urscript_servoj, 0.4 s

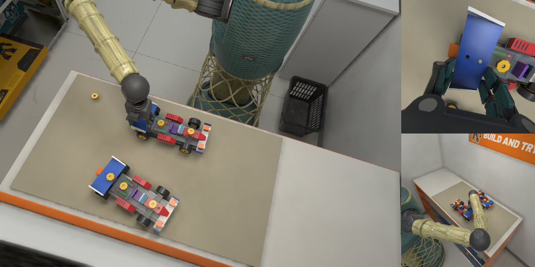R joints 131 66 48 124 -80 -78 53, 592 -339 106, 1 0 -100, 3 100 0, 57. Torso joints 603. Base. Camera 1020 -96 1083, -42 -1 -91, -26 96 11
servoj([2.2814, 1.1447, 0.8399, 2.1665, -1.3898, -1.3615, 0.9294])
rq_move(125)
set_torso([0.603])
set_base([0.000, 0.000, 0.0000])

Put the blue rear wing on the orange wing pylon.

servoj([2.2721, 1.1429, 0.8306, 2.1666, -1.4013, -1.3468, 0.9310])
rq_move(147)
set_base([0.000, 0.000, 0.0001])
